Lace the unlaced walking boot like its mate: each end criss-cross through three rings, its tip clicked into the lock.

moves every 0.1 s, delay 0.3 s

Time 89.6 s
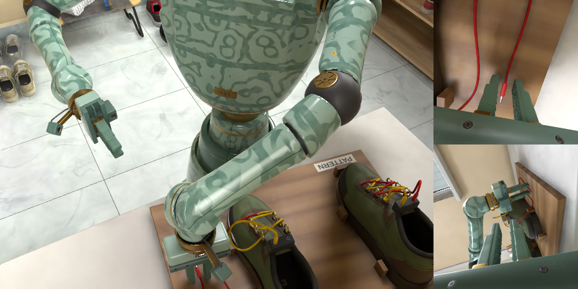C549 R451682400558511419499599512014e389667510 L492711346502600493405500469020e549633388

L501500499
L501500499500500500480
hold
hold
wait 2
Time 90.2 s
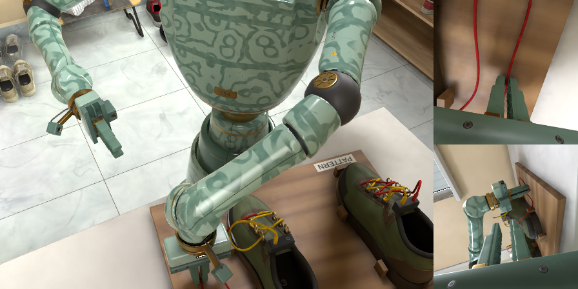C549 R451682400558511419499599512014e389667510 L493711346502600493405500469005e549633388

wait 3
L501501501
hold
hold
L501492501
L500482502500499500500
L496472506500494501500
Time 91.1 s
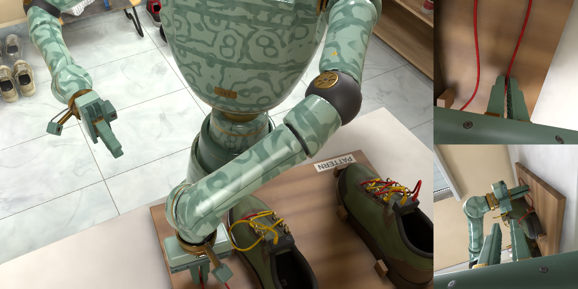C549 R451682400558511419499599512014e389667510 L493711346502600493405499469006e549633388

L491468513501488503500
L483469522501480506500
L478473528501473509500
L476475532501469510500
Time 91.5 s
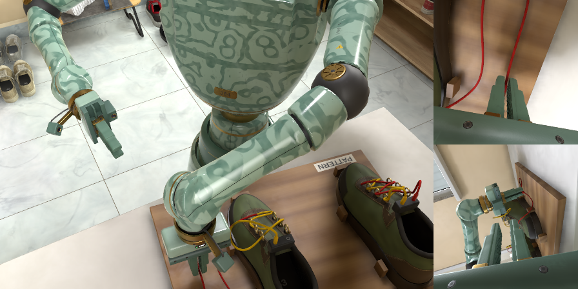C549 R451682400558511419499599512014e389667510 L492705347502600493406499465006e551628387

L475475533502468510500
L475475532502469510500
L475475532502469510500
L475475532501468510500
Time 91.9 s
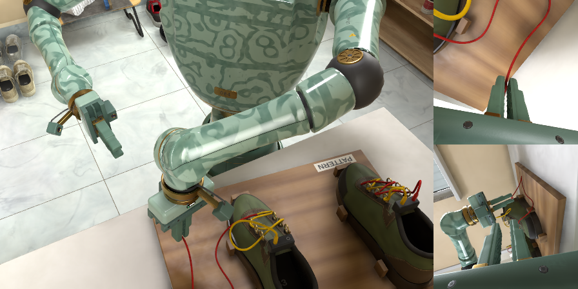C549 R451682400558511419499599512014e389667510 L483692359492599493426489433006e554621387

L475475532501468509500
L477478529502471509500
L480480525502475508500
L487486518501482506500
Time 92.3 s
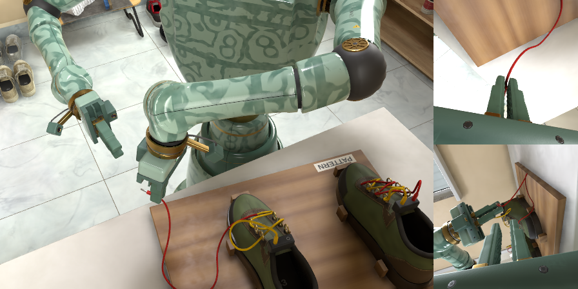C549 R451682400558511419499599512014e389667510 L471680374481597488473483405006e554616387

L492492511500490503500
L497496505500495501500
hold
hold
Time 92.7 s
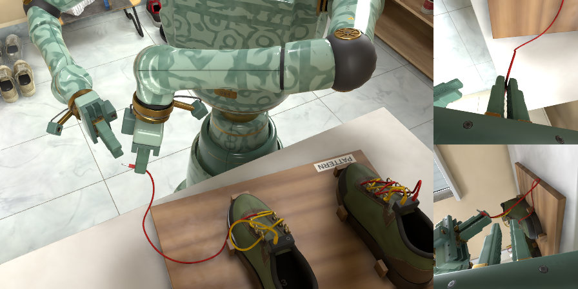C549 R451682400558511419499599512014e389667510 L464673384476595482506484402006e550613389

hold
L500500500
hold
B500500501
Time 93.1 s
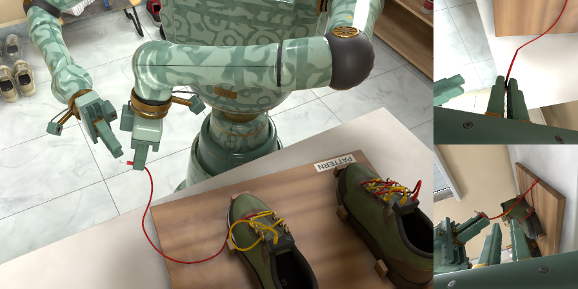C549 R451682400558511419499599512014e389667510 L464672384476595482509484402006e549613389

B500500510
B500500526
B500501542
B500501555
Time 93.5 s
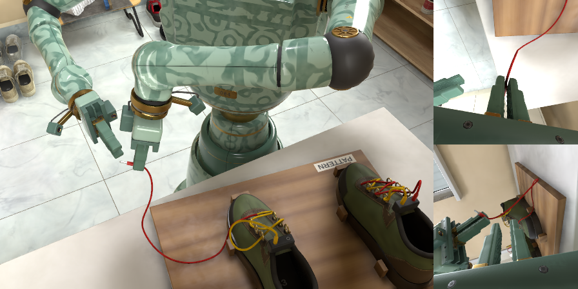C549 R451682400558511419499599512014e389667510 L464672384476595482509484402006e549613389

B500501563
B500500566
B500500564
B500501557
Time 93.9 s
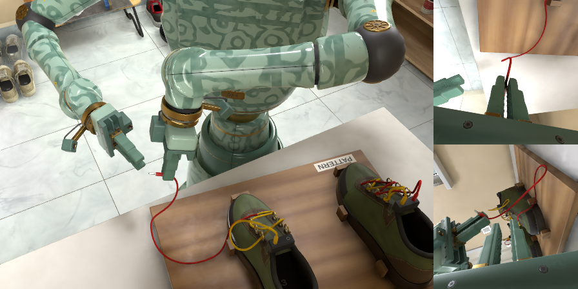C549 R464682393567511426498599512014e389667494 L478672378478595479520484404006e562613393

B500501545
B500500530
hold
hold
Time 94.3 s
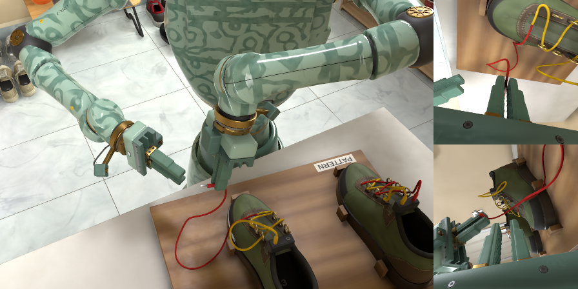C549 R487682383580511441495599511014e392667470 L503672372483595475540484410006e581613403

hold
hold
hold
hold
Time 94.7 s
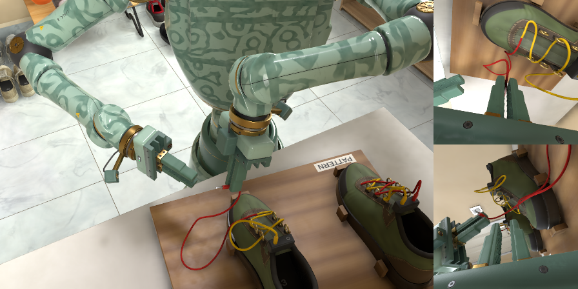C549 R491682382582511444495599511014e394667463 L508672372484595475543484411006e586613407

hold
hold
hold
hold
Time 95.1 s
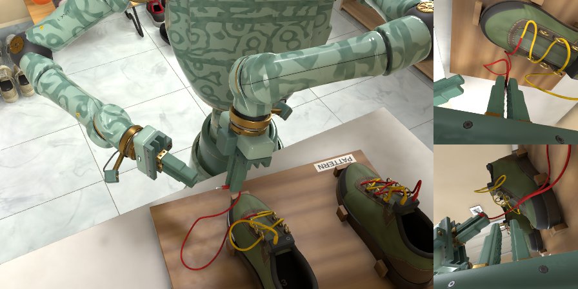C549 R491682382582511444495599511014e394667463 L508672372484595475543484411006e586613406

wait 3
L500500500501492502500
L500500500503484504500
L500501500504477506500
L500501500504472508500
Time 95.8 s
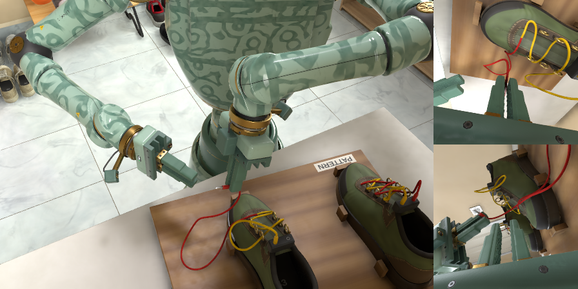C549 R491682382582511444495599511014e394667463 L508672372484595475543484411006e586613406

L501501500505469509500
L501501500505469508500
L500501500505469508500
L500501500505469508500
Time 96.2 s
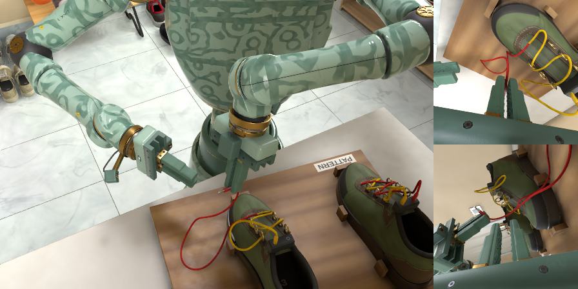C549 R491682382582511444495599511014e394667463 L508673372484595475570493429006e586615406

L501501499505469508500
L501502500505469509500
L500502500505469508500
L500501500505469508500
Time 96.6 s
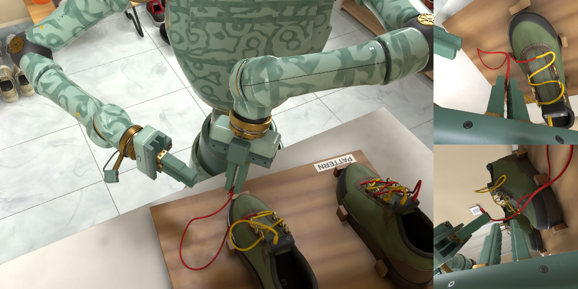C549 R491682382582511444495599511014e394667463 L508673371484595475595508469006e587618406

L500501500505469508500
L500501499505469508500
L501502500505469508500
R502499500 L501501500505470508500
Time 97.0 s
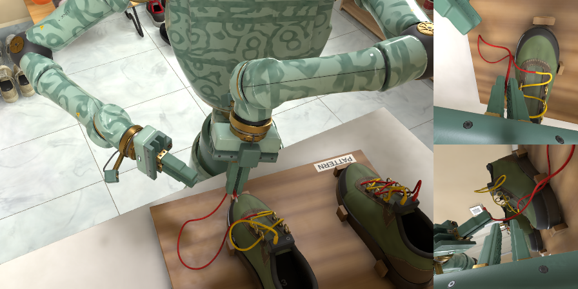C549 R491682382582511444495599511014e394667463 L508674371484595475596521517006e587622405

R508497499500503500500 L501501500504474507500
R511496497500507500500 L501502499504478506500
R509496495501509501500 L502503499503481505500
R513497492502513502500 L504506499504480504500
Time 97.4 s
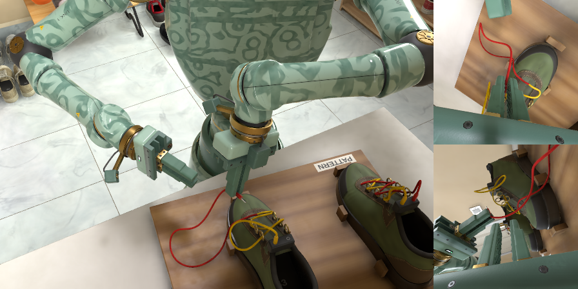C549 R491682382582511444495599511014e394667463 L508675371484595475575528559006e587626405

R522496490502518503500 L507509499504479502500
R528497490502522505500e532519462 L510512498505478501500
R535497493502525505500e550542465 L512514497505480500500
R542497498502526505500e571558469 L513516497504483500500
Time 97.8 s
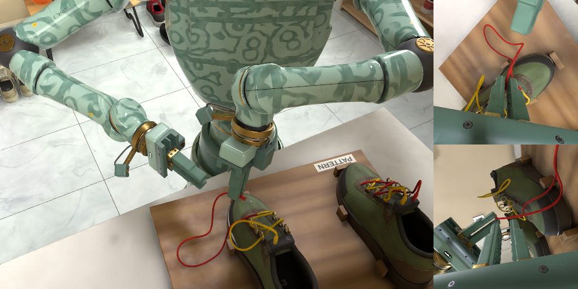C549 R495681380576511436496599512014e393655449 L509676370484595475554530579006e587629405

R547499505501526505500e589564480 L513515498502489500500
R549501511500525504500e601561496 L512511498
R544503509498527503500e602551511 L506506500
R534508501496530503500e595536520
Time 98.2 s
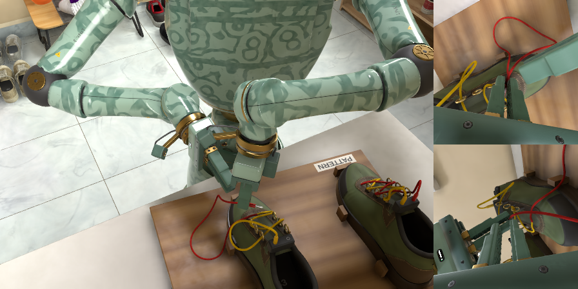C549 R511679376546518413494598517014e414670433 L514683369491597478523523594006e587633405

R525513494495532503500
R519516489494533503500 L500499501
R511514488495524502500
R504511488498513500500
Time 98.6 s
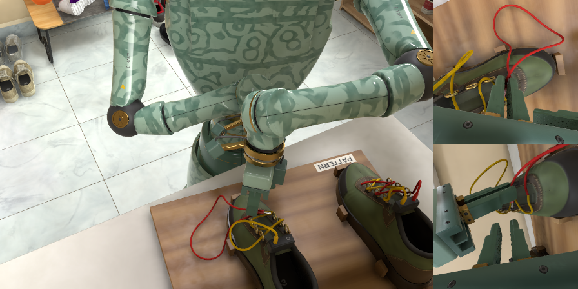C549 R528680379513518403494598517014e455691435 L517686368492597478520523595006e590635406

R498508491500505499500
R498504496 L499500500
R500501500500500500500
hold
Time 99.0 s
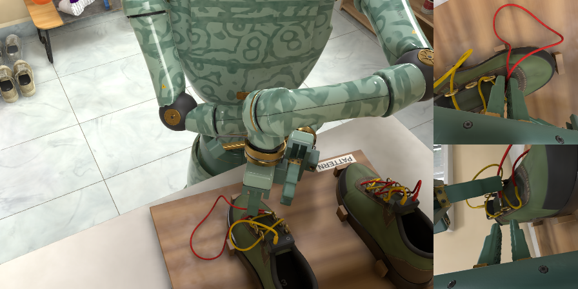C549 R535686373473510404496599512014e479692441 L517686368492597478520523595006e590635406

hold
hold
L501503500501499499500
L503505500501498499500
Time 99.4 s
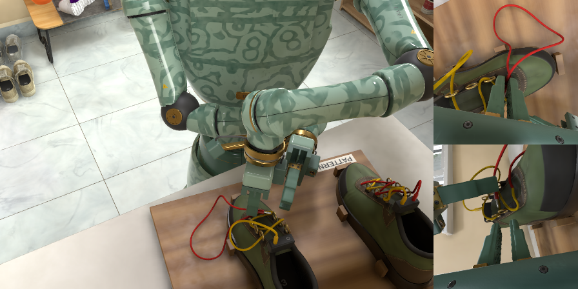C549 R534687372472510405496599512014e480692441 L517686368492597478520523595006e590635406

L505504500500498499500
L507501499500498499500
L505500497499493500500
L503499496498487500500
L502499496498483500500
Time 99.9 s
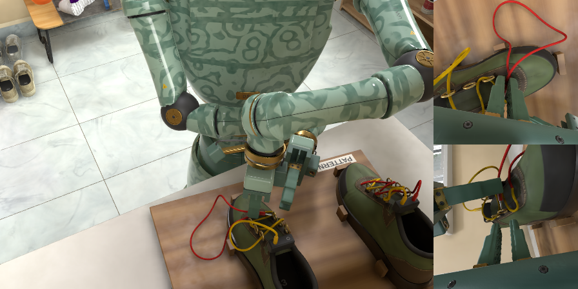C549 R534687372472510405496599512014e480692441 L518688368493598479518522596006e590635406

L502499496498483499500
L501500496499484499500
L501499496499486500500
L501499499499492500500
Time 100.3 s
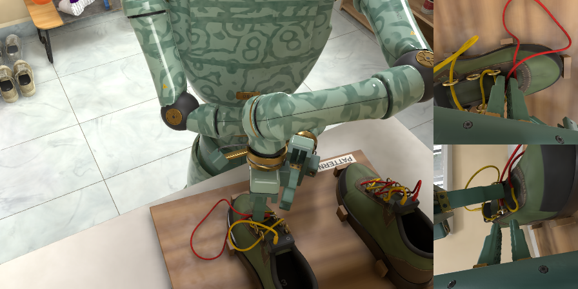C549 R534687372472510405496599512014e480692441 L520688366497597476501524597006e589636406

hold
L500500500
hold
hold
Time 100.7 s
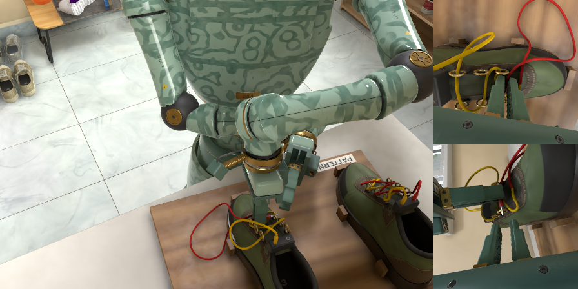C549 R534687372472510405496599512014e480692441 L521688365502597475483525595006e587635406

L502500500
L504500500
L505500500500499501500
L506499501499498501500
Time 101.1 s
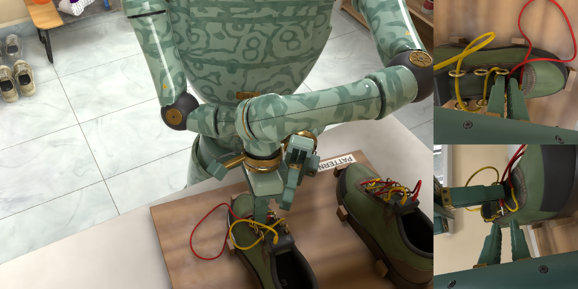C549 R534687372472510405496599512014e480692441 L521688365503597475483525595006e587635406

L506499501499497501500
L505499501500496501500
L503499501500497500500
hold
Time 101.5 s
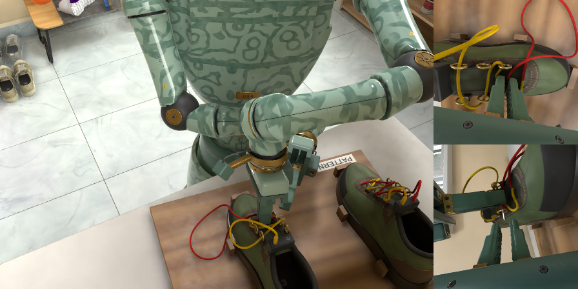C549 R534687372472510405496599512014e480692441 L523688365502597474481526595006e589636406

hold
hold
hold
R499499494499500499500
R499500487498499498500
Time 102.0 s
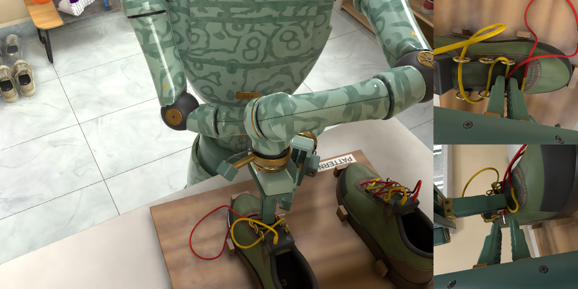C549 R534687372472510405496599512014e480692441 L524688365503597474477526594006e590636406

R498500486
R498500488499499499500
R498500494
R499500498
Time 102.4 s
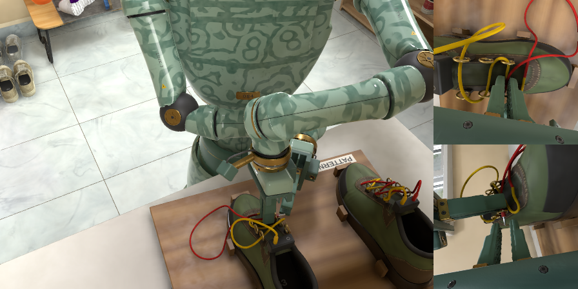C549 R534687368473509404498599510014e479691439 L524688365503597474477526594006e590636406

hold
hold
R500499501500500500486
hold
hold
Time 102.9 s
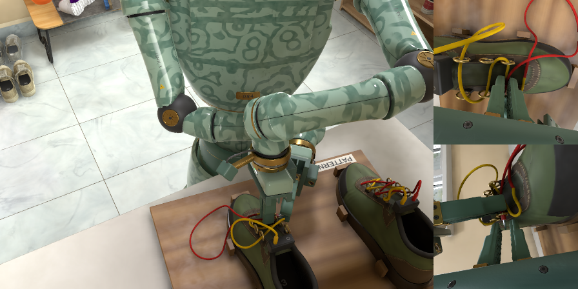C549 R534687366473509404498600510014e478690437 L524688365503597474477526594006e590636406

hold
hold
hold
L500500500500500500510
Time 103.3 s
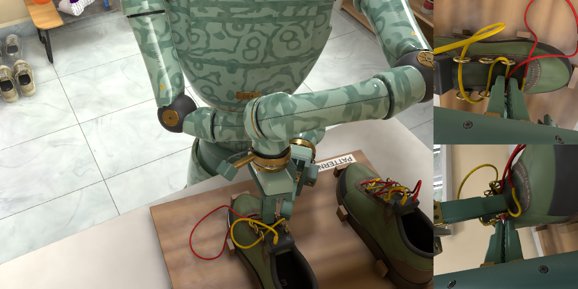C549 R534687366473509404498600510002e478690437 L524688365503596474478526594006e590636406

L500500500500500500507
hold
hold
R502500501 L499495502
R505500502 L499488504
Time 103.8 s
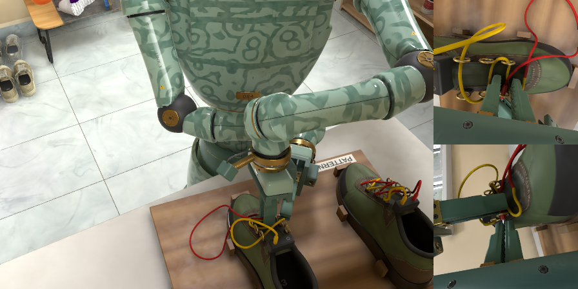C549 R534687366473509404498600510002e478690437 L524688365502597474477526594012e590636406

R508499503 L504484506
R509499503 L511485507500501501500
R511500503e509496499 L518489508500502501505
R513500503 L523495507500502501500
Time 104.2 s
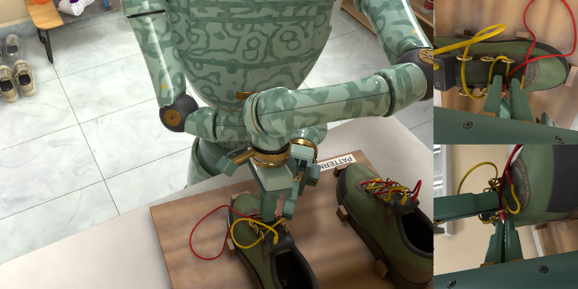C549 R535687366473509404498600510002e479690438 L524686365502597474478526594013e590635406

R514499503 L520503504
R514499504 L512512501
R510499503 L505515498
L502512497
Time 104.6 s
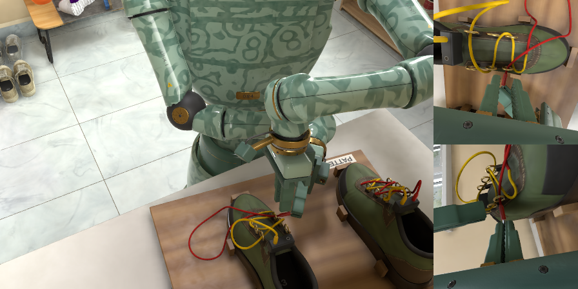C549 R540687367473509404498600509002e484689438 L532681368500596473479526594018e599632407

R501499501 L501507498
L500503500
hold
R500500500
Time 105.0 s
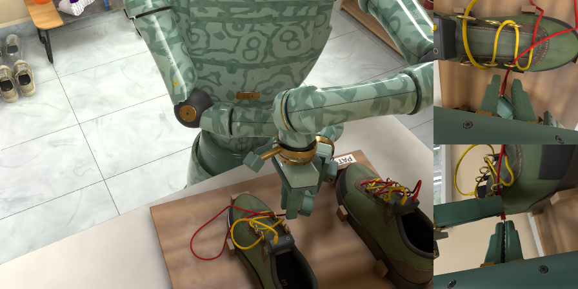C549 R543687368473509404498600510002e488687439 L535687367500597474479526594018e602636408

L499500500500501500482
hold
hold
L500499501
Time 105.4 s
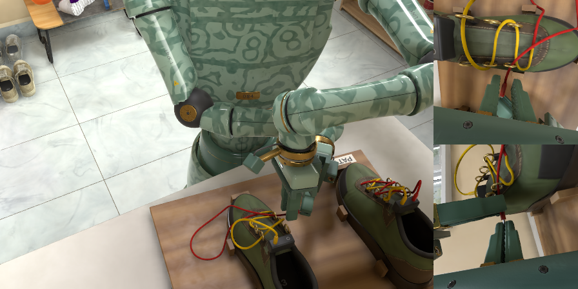C549 R544687368473509404498600510002e488687439 L535687367500596474480526594013e602636408

hold
hold
R500500500500500500512
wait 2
R500499501
R500499502
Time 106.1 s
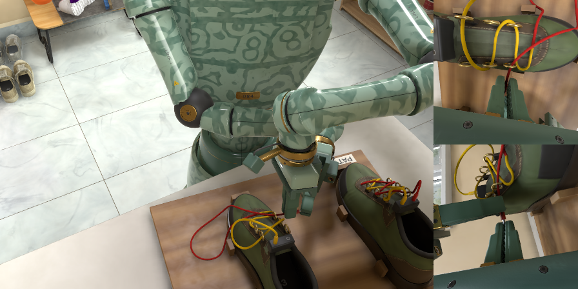C549 R544687368473509404498600510002e488687439 L535687367500596474480526595006e602636408

R500498509e499501500
R499497517500498500500e493503499 L500499500500501500500
R488493520500489499500e465511497 L500495501501509499500
R474490519499479498500 L499490501502518497500
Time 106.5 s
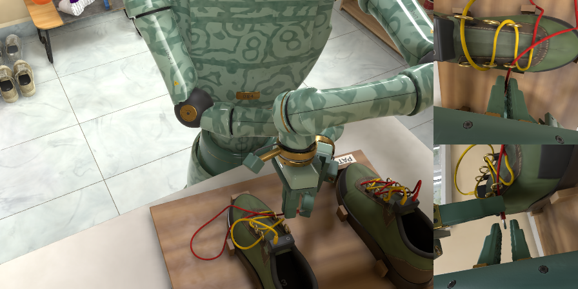C549 R544687369473509404498600510014e488687439 L535687367500597474480526595006e602636408

R462488516499473497500 L498488501503525496500
R457488512499470497500 L497489501504529496500
R454491503499471497500e395465477 L498492501504531496500
R453495494499473498503 L499494501505532496500
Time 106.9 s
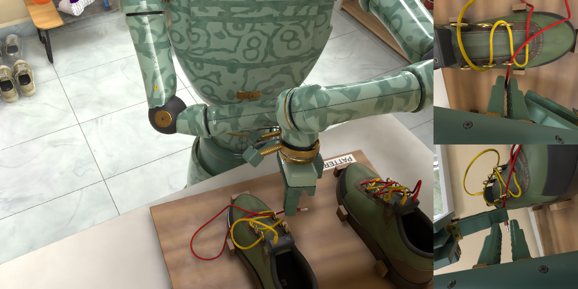C549 R537684377495509401498600509014e473691437 L534685368498597476499524597006e603634408

R461497487500474498500 L499494501506532496500
R473498484501473498508 L498495501506532496500
R486499482501471498500 L498495501505532497500
R496499481501470498511 L498496501505532497500
